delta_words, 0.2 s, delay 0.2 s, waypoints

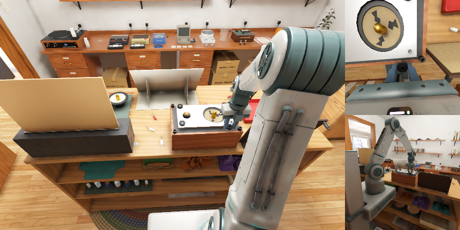R 261 566 501, 0 100 1, 100 0 6, 29. Base. Head -3 45. Camera 736, 0 70 71, 100 0 0

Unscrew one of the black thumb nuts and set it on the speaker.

R down 25 tipaway 0 close 28 B500500500 E501500
